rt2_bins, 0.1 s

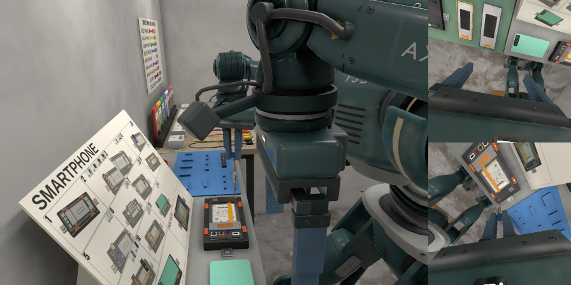R 327 -98 969, 0 0 -100, 93 -37 0, 13. L 301 315 1051, 0 0 -100, 0 -100 0, 110. Base. Camera 368 562 1248, 1 -94 -35, -100 1 -5

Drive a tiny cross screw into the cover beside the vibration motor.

0 128 128 127 128 128 128 255 128 128 128 128 128 128 0 128 128 128
